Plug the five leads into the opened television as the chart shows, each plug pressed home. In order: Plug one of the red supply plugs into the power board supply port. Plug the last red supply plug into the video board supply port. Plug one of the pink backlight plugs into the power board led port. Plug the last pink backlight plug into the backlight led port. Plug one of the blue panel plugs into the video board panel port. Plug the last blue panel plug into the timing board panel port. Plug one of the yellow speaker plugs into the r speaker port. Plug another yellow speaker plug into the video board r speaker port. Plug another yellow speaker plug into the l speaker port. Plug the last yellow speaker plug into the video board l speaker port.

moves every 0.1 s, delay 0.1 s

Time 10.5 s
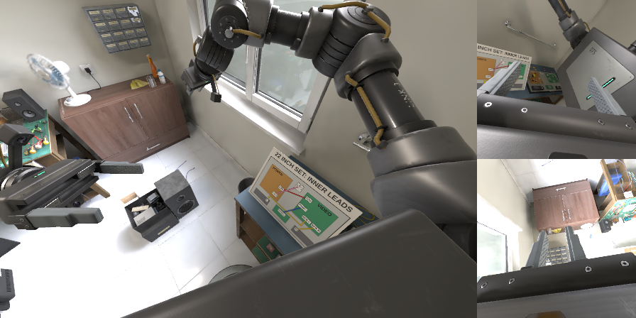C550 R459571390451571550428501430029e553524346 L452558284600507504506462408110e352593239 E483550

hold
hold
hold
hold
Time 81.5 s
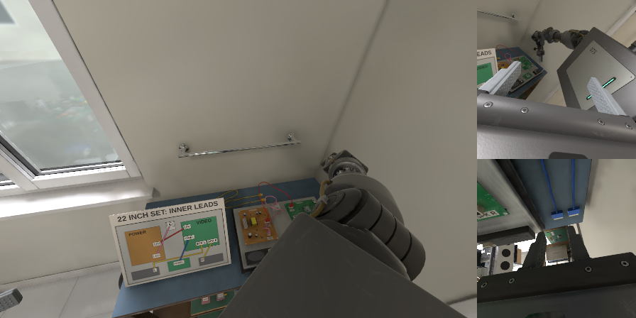C537 R633677355512580442598500520035e588592353 L433563253586507551549462422110e367597164 E454538

R505511491495502499500
R504512492496501499500
R503513493
R502510495
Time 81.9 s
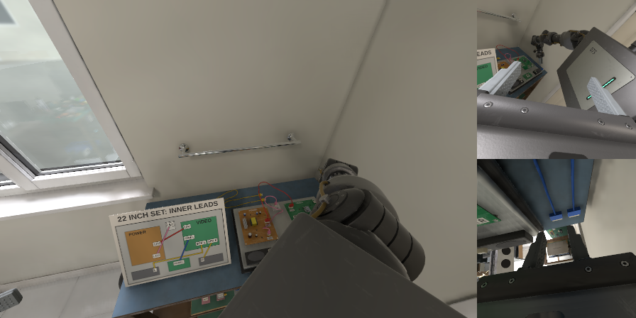C537 R634682352511577437598500518035e585599351 L433563253586507551550462422110e367597164 E454538

hold
hold
hold
hold
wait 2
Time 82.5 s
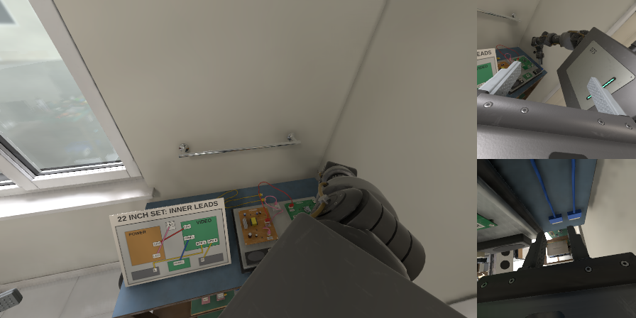C537 R635683352512577437598500518035e585599351 L433563253586507551549462422110e367597164 E454538

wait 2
R501502494
R502505487
R502510482
R502513481501499500500e511500492
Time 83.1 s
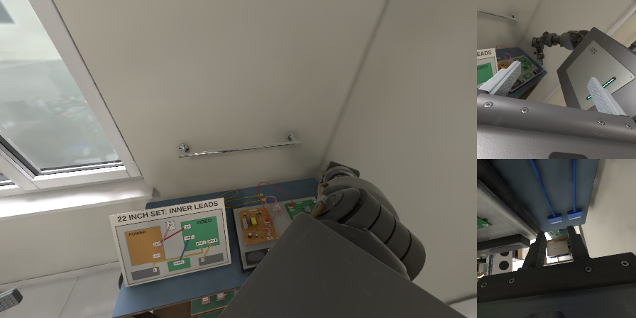C537 R635686346512577437598500518035e587600349 L433563253586507551549462422110e367597164 E454538

R502514483e511499493
R502514487e508502494
R501516491e500509494
R500515494e495513495
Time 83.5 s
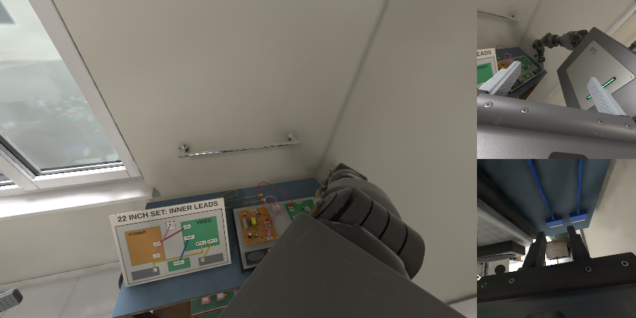C537 R636691342512577438598500519035e590601347 L433563253586507551549462422110e367597164 E454538

R500511498
R499509499500499501500
R499507500500499501500
hold
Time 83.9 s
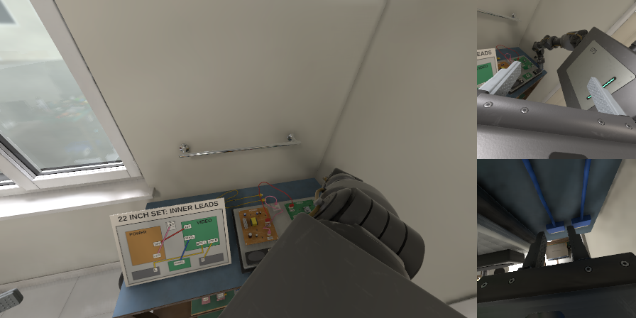C537 R637693342513577438598499519035e589604346 L433563253586507551549462422110e368597165 E454538

hold
hold
hold
R500502500501500502497
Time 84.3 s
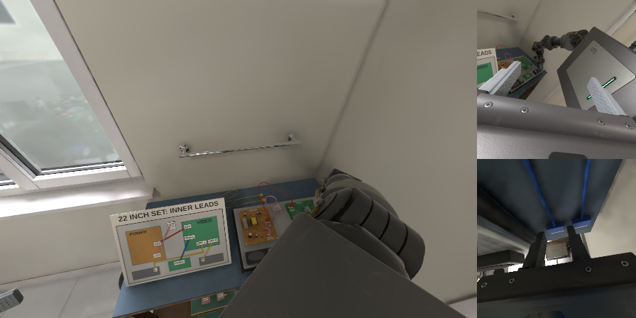C537 R637693342514577437598498519035e589605346 L433563253586507551549462422110e368597165 E454538

R500499500
R500498500500500502500
hold
R499499500
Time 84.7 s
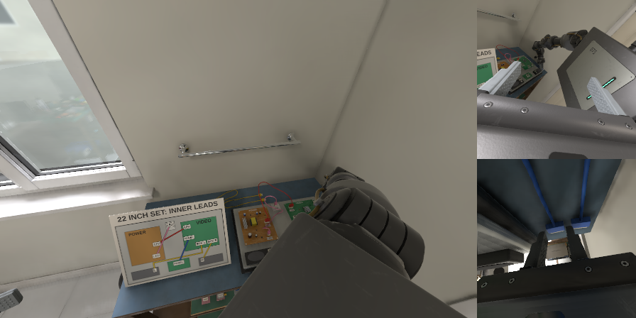C538 R636693341512577437598500519031e589603346 L433563253586507551550462422110e367597164 E454538

R499502499
R499504500
R500505500
R500504500
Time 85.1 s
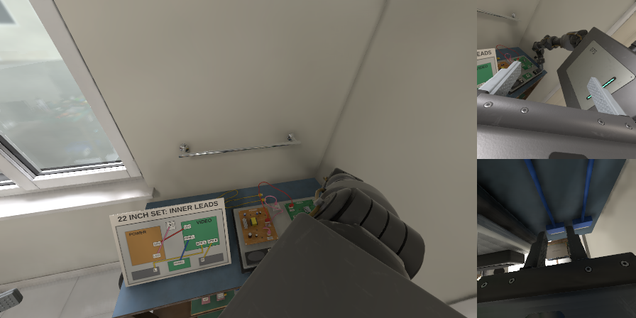C537 R636694341512577438598500519031e589604345 L433563253586507551549462422110e367597164 E454538

R500503499
R500502500
R500501500
hold
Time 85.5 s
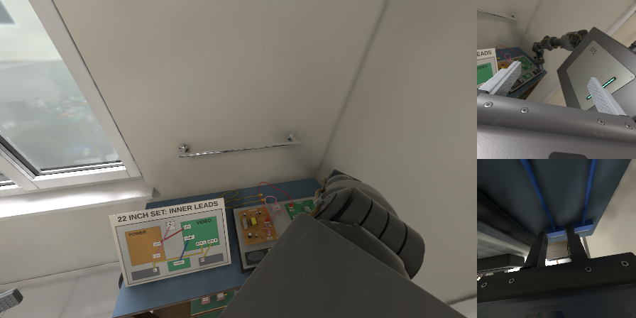C537 R636695341512577438598500519031e588605345 L433563253586507551549462422110e367597164 E454538

hold
R501500500500500500469
hold
hold
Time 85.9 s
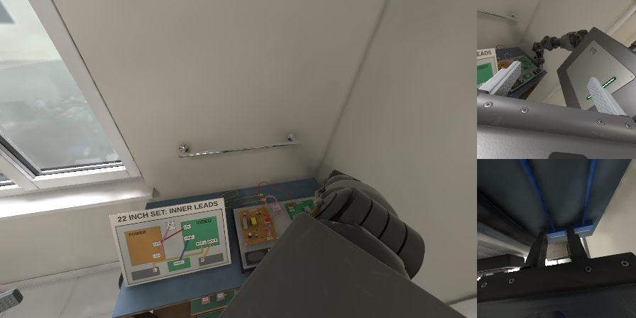C537 R636695341512577438598500519031e588605345 L433563253586507551549462422110e367597164 E454538

hold
hold
hold
R500498500
R500488500
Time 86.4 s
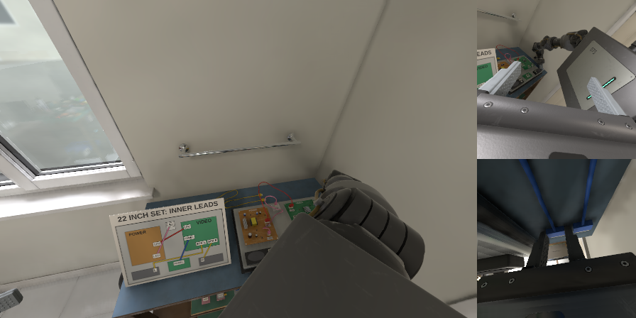C537 R636695341512577438598500519027e588605345 L433563253586507551549462422110e367597164 E454538

R500476500e523462508
R499468502502500499500e537438508
R498465505504499498500e538428505
R497465507506497497500
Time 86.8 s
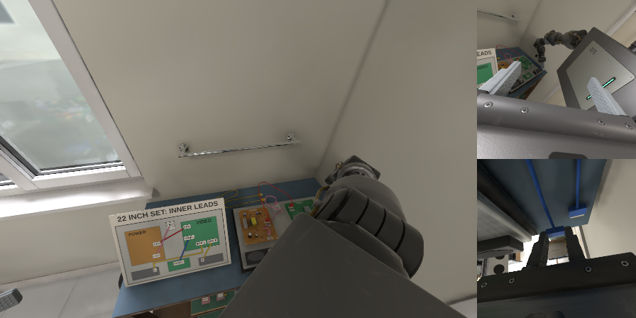C537 R636682342515579441598497520027e600585347 L433563253586507551549462422110e367597164 E454538

R495468509509496495500
R493470511513495492500
R492471511516494491500
R489472513521491491500
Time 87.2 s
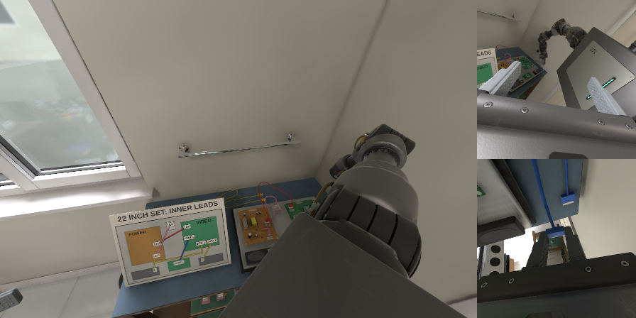C538 R634672346527585455595484526027e605558348 L433563253586507551549462422110e367597164 E454538

R486472514525489491500
R480474516527487493500
R476477516528486495500
R471483518528485499500
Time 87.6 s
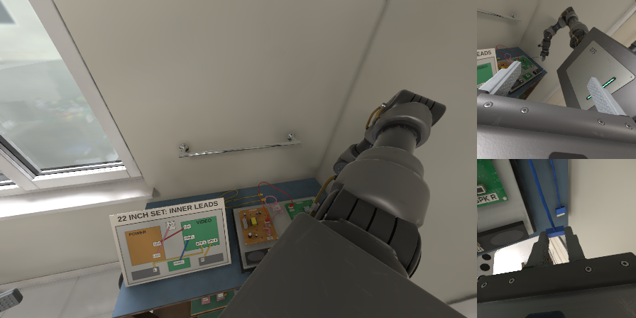C537 R627662353540591493588464532027e605537347 L433563253586507551549462422110e367597165 E454538

R467486518528485502500
R462491517527486507500
R457495515527487512500
R457500513524491515500
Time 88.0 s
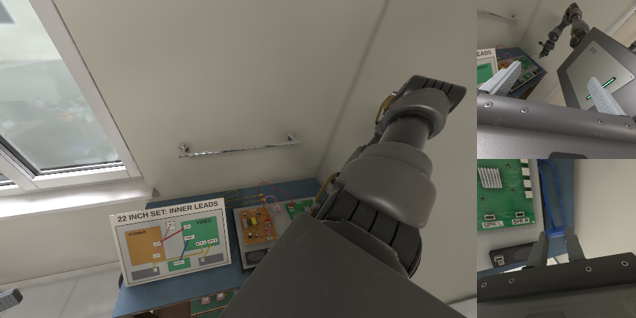C537 R612657359531589534585458533027e606532343 L433563253586507551549462422110e367597164 E454538

R458503512522493517500
R457508512520496520500
R454512511520498523500
R452518510519500524500
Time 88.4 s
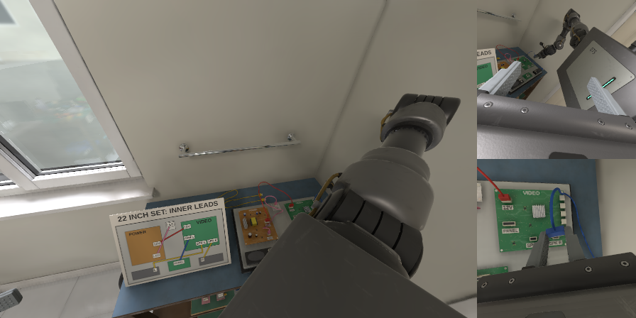C537 R594660363506581559593474527027e610545343 L433563253586507551549462422110e367597164 E454538

R452523509518503524500
R457528507515504521500
R465532504510503516500
R475532502506502510500
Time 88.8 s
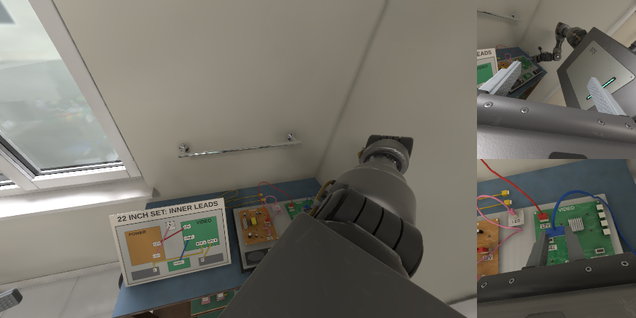C537 R578670366489567573598497518027e606575345 L433563253586507551550462422110e367597164 E454538

R485527501e494535493
R493518500e500518492
R498509499e501508494
hold
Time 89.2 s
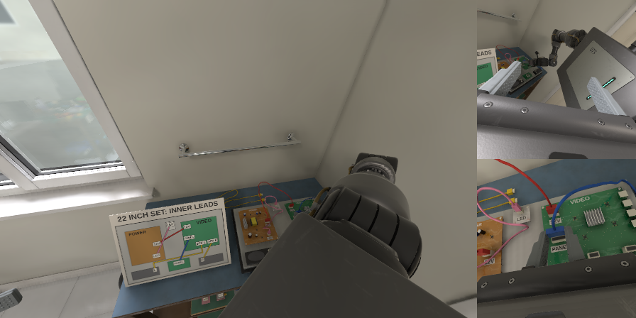C537 R574678366487565575599500517027e605584343 L433563253586507551549462422110e367597164 E454538

hold
hold
hold
R500503500501499500500
R500505500
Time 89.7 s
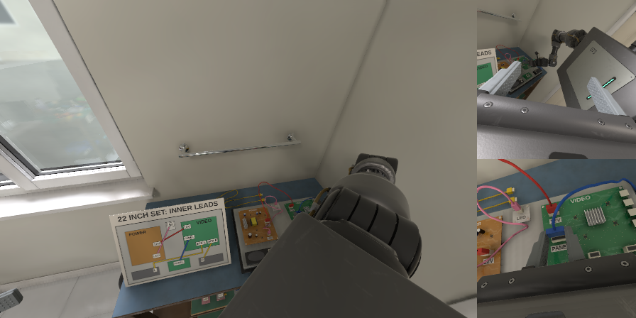C537 R574678366486564575598500518027e605585343 L433563253586507551549462422110e367597164 E454538

R500507500
R500507501e502505496
R500507500e503505495
R500506500e502504496
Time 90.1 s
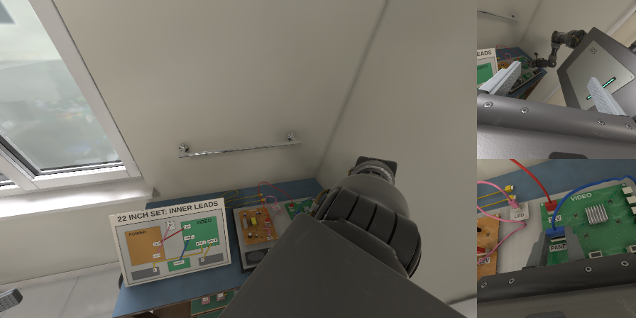C537 R574681366486564576598500518027e605587341 L433563253586507551549462422110e367597164 E454538

R500506500e501504496
R499508500
R500509500
R500510500
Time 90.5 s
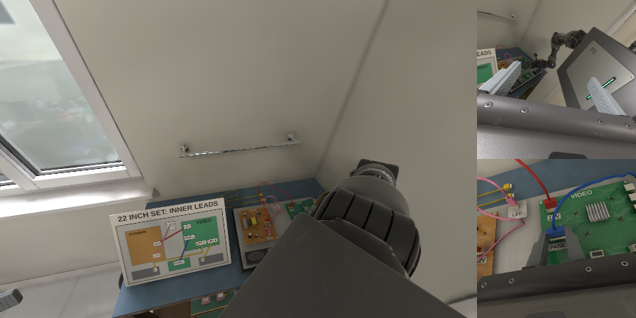C537 R574683367486563576598500518027e606589341 L433563253586507551549462422110e367597165 E454538

hold
hold
R500503500
R500501500
R500500500
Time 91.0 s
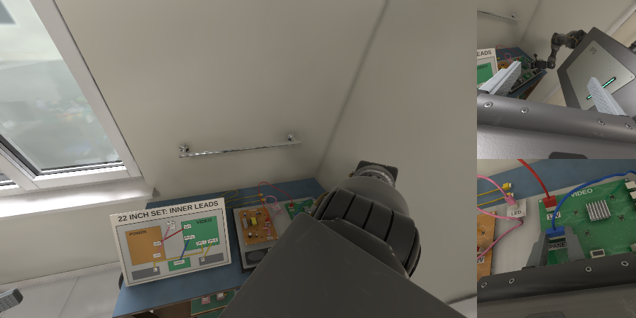C537 R574683367486563576598500518027e606589340 L433563253586507551549462422110e367597165 E454538

R500499500
hold
hold
R500499500500500500515
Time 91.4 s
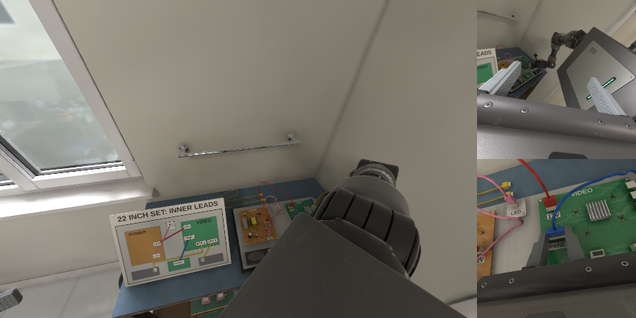C537 R574683367486564575598500518027e606588340 L433563253586507551549462422110e367597164 E454538

R500499500500500500513
hold
hold
R501496495
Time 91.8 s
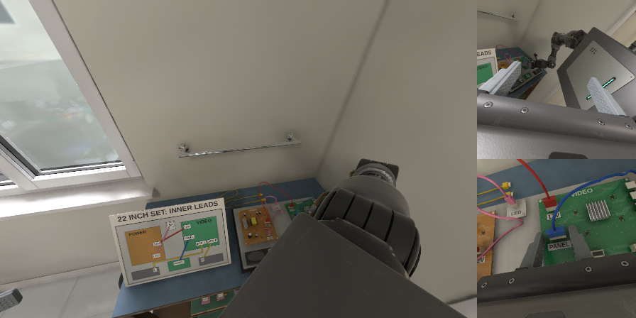C537 R574683367486564575598500518040e606588340 L433563253586507551549462422110e367597164 E454538

R502489486
R504483481e510497490
R505480480e516493485
R506479483e520489482
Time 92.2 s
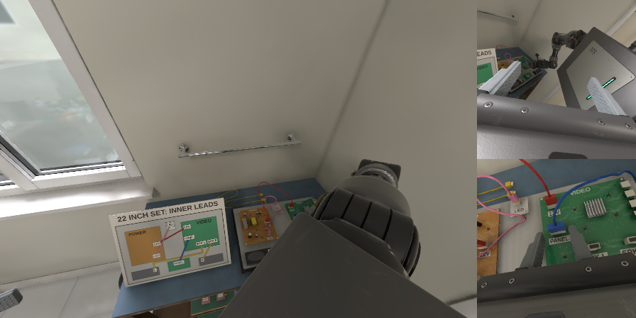C538 R575678361486564575598500518040e609586337 L433563253586507551549462422110e367597164 E454538

R506477486500500499500e521485481
R516472498500496490500e513470498
R526466510499490480500e499454518
R532469518497487470500
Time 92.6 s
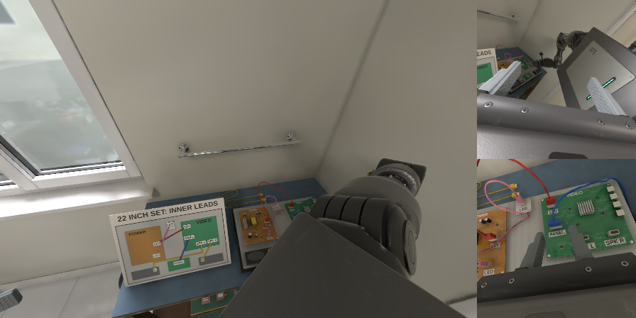C537 R580668358489566575597491521040e614575337 L433563253586507551549462422110e367597165 E454538

R533478517495487463500
R537484516494490460500
R538488513493493461500
R532493509493497470500
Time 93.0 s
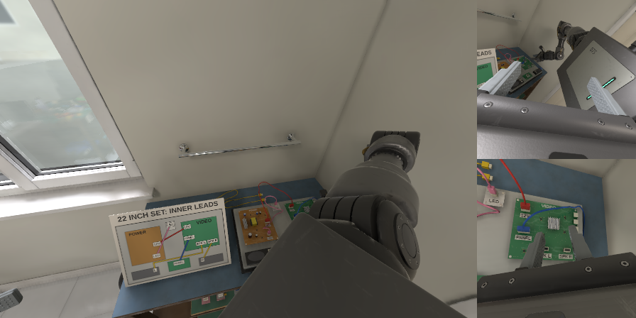C537 R595659365515571569574445540040e606560347 L433563253586507551549462422110e367597164 E454538

R523496505494501480500
R518498502496503487500
R515499502496503488500
R515500501495503488500e486478510
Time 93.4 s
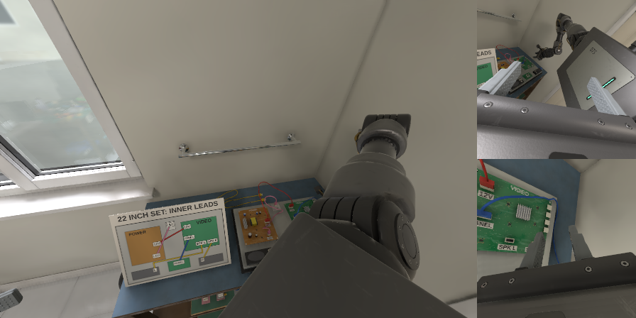C537 R603658367533570563560433544040e600553353 L433563253586507551550462422110e367597164 E454538

R514499501495503490500e488477507
R513500498495503492500e491482505
R513499497495504494500
R513500497495505495500
